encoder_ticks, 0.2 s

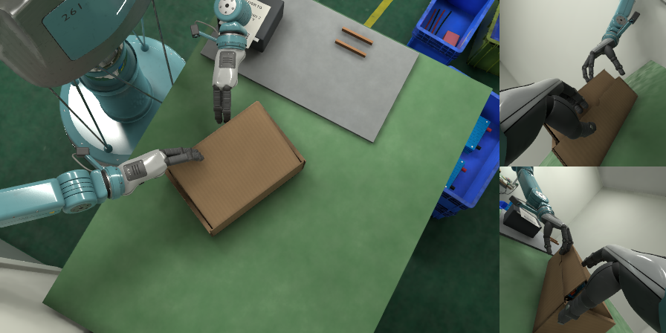R joints 66 60 -100 113 58 3 3, 423 -112 121, 25 45 -86, 42 75 52, 96, tips 16 -12 123, 21 97 126, 4 107 125. L joints 26 46 -66 110 -69 -9 109, 415 46 90, 43 -53 -73, -46 56 -69, 31, tips 15 -24 124, 21 -70 125, 4 -69 125. Torso joints 354. Base. Camera 729 -216 1408, -14 16 -98, 75 66 0
2798,2733,916,3334,2703,2084,2085,96,16,-12,123,21,97,126,4,107,125,2347,2570,1294,3298,1259,1940,3290,31,15,-24,124,21,-70,125,4,-69,125,354,0,0,2048

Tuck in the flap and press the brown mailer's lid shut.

2803,2732,909,3332,2702,2083,2087,95,16,-13,123,21,90,127,5,107,125,2351,2569,1292,3296,1263,1939,3289,34,15,-23,125,21,-69,126,3,-75,126,354,0,0,2048
